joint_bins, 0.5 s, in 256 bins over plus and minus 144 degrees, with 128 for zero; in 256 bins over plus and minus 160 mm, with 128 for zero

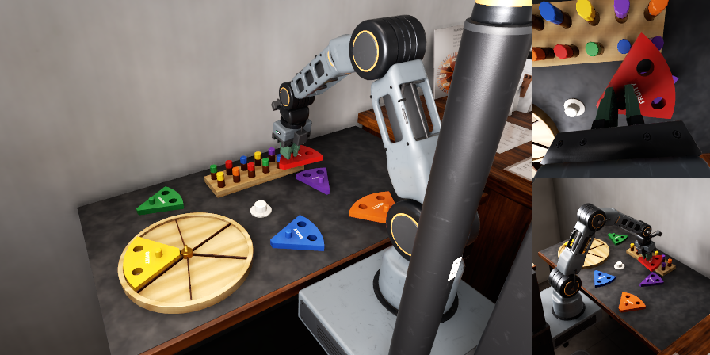R joints 3 25 101 -1 41 -8, 559 -26 109, 22 -2 -97, 10 -99 4, 15. Torso joints 480. Base. Camera -251 493 621, 74 -41 -53, -50 -87 -3

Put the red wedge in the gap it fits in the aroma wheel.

115 125 133 126 126 134 0 128 128 128 128
